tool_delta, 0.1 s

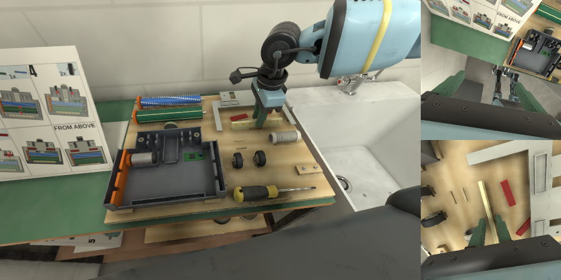R 145 353 358, 0 100 0, -11 0 99, 23. L -320 101 94, 0 100 0, 98 0 21, 110. Base. Head -12 52. Camera 412, 0 79 62, 100 0 0

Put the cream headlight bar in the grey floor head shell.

R500500506 L500500500 B500500500
